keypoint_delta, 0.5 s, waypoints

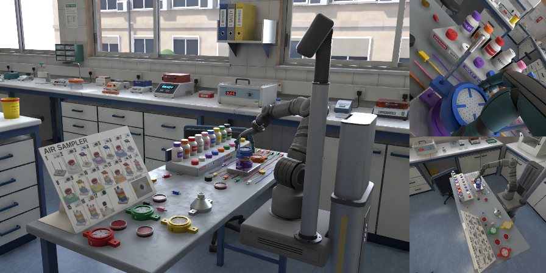R 200 500 1795, -3 100 -5, -87 0 49, 73, tips 14 -5 104, 18 82 106, 3 80 105. Base. Camera 606, 0 24 97, 100 -1 0

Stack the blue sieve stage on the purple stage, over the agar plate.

R499536498490501510515501496t501518502i498488501m501493500 B500501500
